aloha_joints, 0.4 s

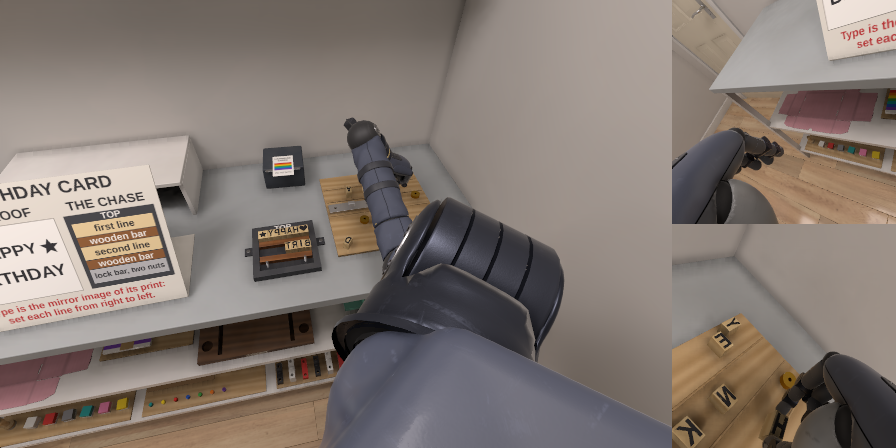R joints 10 31 45 81 -22 -100 70, 287 -717 66, 0 0 -100, -58 -81 0, 11, tips 15 27 124, 16 63 125, 7 44 64, -9 41 57, -22 41 52. L joints 57 46 -70 95 38 -62 54, 611 227 99, 0 0 -100, -100 0 0, 96, tips 15 12 123, 21 -106 124, 4 -106 125, -13 -107 122, -28 -104 102. Torso joints 794. Base. Head -60 48. Camera 89 -69 654, 33 -58 -75, -87 -50 0
[0.997, 0.807, -1.229, 1.660, 0.671, -1.089, 0.936, 1.00, 0.015, 0.012, 0.123, 0.021, -0.106, 0.124, 0.004, -0.106, 0.125, -0.013, -0.107, 0.122, -0.028, -0.104, 0.102, 0.170, 0.537, 0.778, 1.419, -0.385, -1.742, 1.226, 0.11, 0.015, 0.027, 0.124, 0.016, 0.063, 0.125, 0.007, 0.044, 0.064, -0.009, 0.041, 0.057, -0.022, 0.041, 0.052, 0.794, 0.000, 0.000, 0.000, -1.053, 0.842]

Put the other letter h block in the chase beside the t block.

[0.997, 0.806, -1.229, 1.659, 0.671, -1.090, 0.936, 1.00, 0.015, 0.012, 0.123, 0.021, -0.106, 0.124, 0.004, -0.106, 0.125, -0.013, -0.107, 0.122, -0.028, -0.104, 0.102, 0.075, 0.444, 0.651, 1.735, -0.297, -1.799, 1.070, 0.00, 0.016, 0.038, 0.121, 0.017, 0.052, 0.122, 0.007, 0.045, 0.062, -0.010, 0.043, 0.056, -0.022, 0.042, 0.051, 0.794, 0.000, 0.000, 0.000, -1.051, 0.842]
